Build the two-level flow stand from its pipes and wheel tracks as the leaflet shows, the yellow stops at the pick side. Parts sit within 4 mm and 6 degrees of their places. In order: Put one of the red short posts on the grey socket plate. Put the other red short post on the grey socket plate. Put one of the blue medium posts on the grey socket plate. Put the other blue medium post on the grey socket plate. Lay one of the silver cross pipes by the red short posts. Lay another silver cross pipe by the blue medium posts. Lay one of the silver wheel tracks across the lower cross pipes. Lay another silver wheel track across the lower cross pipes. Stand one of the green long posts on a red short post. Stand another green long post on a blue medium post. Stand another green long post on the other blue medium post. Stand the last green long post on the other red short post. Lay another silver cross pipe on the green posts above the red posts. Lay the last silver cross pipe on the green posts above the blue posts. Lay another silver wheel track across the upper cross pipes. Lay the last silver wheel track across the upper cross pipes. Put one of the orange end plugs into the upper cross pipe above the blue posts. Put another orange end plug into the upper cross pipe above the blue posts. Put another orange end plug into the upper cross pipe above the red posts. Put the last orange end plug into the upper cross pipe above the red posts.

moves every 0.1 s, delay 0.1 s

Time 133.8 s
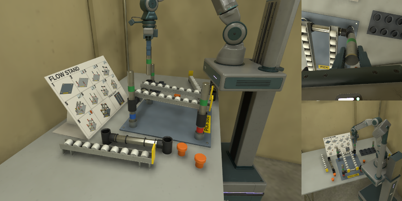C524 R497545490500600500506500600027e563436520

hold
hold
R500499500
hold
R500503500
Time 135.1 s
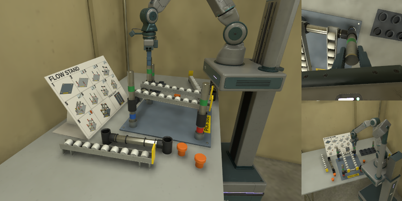C524 R497558489501600500505500600027e555442521

R501503500
hold
hold
R500504501500500500523
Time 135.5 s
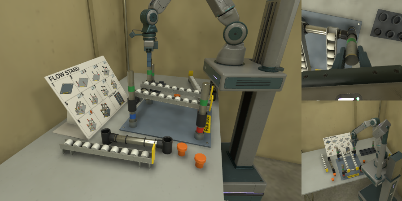C524 R497558489501600500505500600027e555442521

hold
hold
hold
R500495500
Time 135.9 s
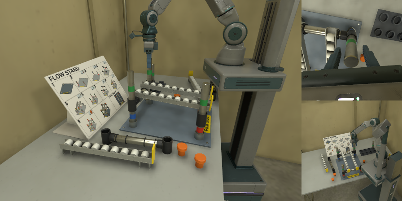C524 R497559489501600500505500600050e555442521

R500488500
R500477500
R501466500
R501463507500501500500
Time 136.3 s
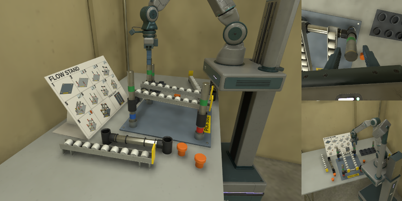C524 R497551489500600500505500600050e560439520

R501471519500503500500
R501485535500506499500
R502499552500509499500
R503511563500511500500e508500523
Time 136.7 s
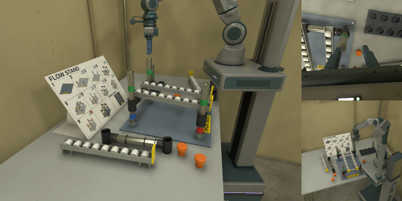C524 R498544502501600500512500599050e567435524

R504518568500512500500
R504523568500512500500
R503525567501512500500
R504526567501512500500
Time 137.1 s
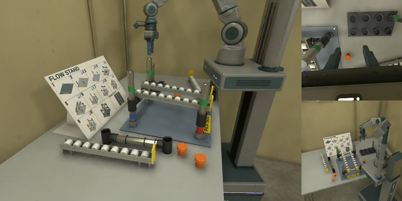C524 R500552529501600500529500596050e567438534

R503526567500512501500
R503527567500512501500e495518533
R504527567501511500500e495520534
R504525563501511500500
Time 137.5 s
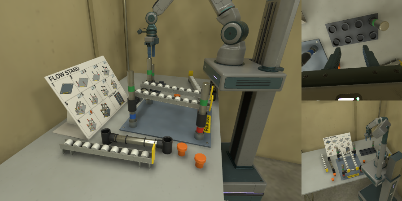C524 R501563555500600500544500590050e565445547

R503522556501510500500
R502517544500508500500
R502512530500505500500
R501507516
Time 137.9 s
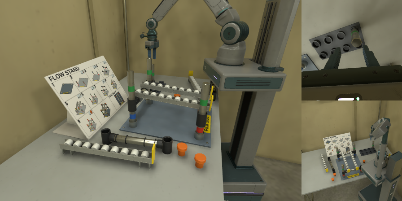C524 R502570574501600499554500584050e564451556

R500502506501501501500
R500500501
hold
hold
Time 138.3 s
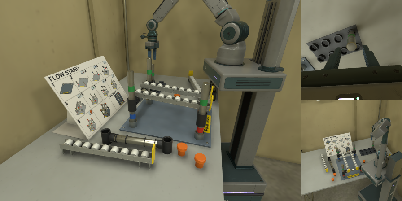C524 R502571575500600500554500584050e564452556

R501508499499500499500
R502517498
R502531498
R501537499
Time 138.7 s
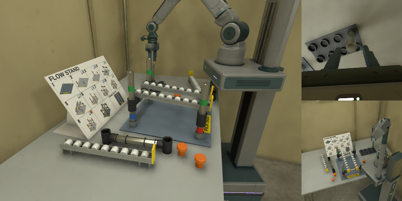C524 R503577575501600499555500584050e561455558

R501534499
R500523501
R500511500
hold
